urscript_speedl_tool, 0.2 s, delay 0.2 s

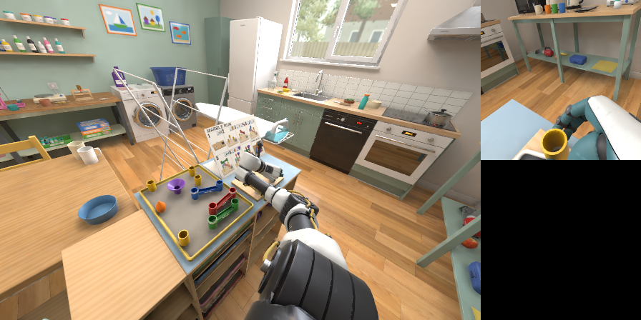R 214 534 694, 27 72 64, 92 0 -39, 30, tips 16 23 124, 24 68 125, 6 68 125, -10 43 56, -22 41 51. Base. Head -57 31. Camera 1420, 3 56 83, 100 -6 0

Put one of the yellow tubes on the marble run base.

speedl(in_tool([0.000, 0.000, 0.000, 0.00, 0.00, 0.00]), a=5)
rq_move(136)
set_thumb([-0.001, -0.038, 0.001])
set_index([-0.002, 0.040, 0.001])
set_middle([0.000, 0.039, 0.001])
set_ring([0.001, -0.006, 0.011])
set_little([-0.002, -0.005, 0.010])
set_base([0.000, 0.000, 0.00])
set_head([0.00, 0.00])
